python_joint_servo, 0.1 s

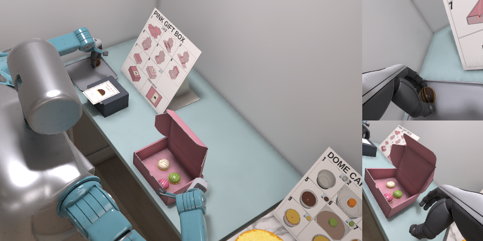R joints 21 75 -30 136 47 -51 49, 410 -244 116, 3 22 -97, 97 24 8, 50, tips 15 14 124, 21 79 125, 4 79 125. L joints 54 47 -43 59 31 -59 51, 612 519 20, 1 1 -100, -77 -64 -1, 39, tips 15 -17 124, 22 -71 125, 4 -71 125. Torso joints 291. Base. Camera -227 -692 1319, 51 43 -74, 73 -67 11
right.servo_j([0.371, 1.316, -0.525, 2.378, 0.828, -0.886, 0.860])
right.gripper.move(0.050)
right.move_thumb(0.015, 0.014, 0.124)
right.move_index(0.021, 0.079, 0.125)
right.move_middle(0.004, 0.079, 0.125)
left.servo_j([0.944, 0.816, -0.752, 1.037, 0.546, -1.021, 0.891])
left.gripper.move(0.039)
left.move_thumb(0.015, -0.017, 0.124)
left.move_index(0.022, -0.071, 0.125)
left.move_middle(0.004, -0.071, 0.125)
torso.move(0.291)
base.move(0.000, 0.000, 0.000)

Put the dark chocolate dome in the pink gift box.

right.move_thumb(0.016, 0.014, 0.124)
right.move_middle(0.004, 0.079, 0.126)
left.servo_j([0.947, 0.819, -0.751, 1.040, 0.547, -1.025, 0.889])
left.gripper.move(0.024)
left.move_thumb(0.015, -0.024, 0.123)
left.move_index(0.021, -0.068, 0.125)
left.move_middle(0.004, -0.069, 0.125)
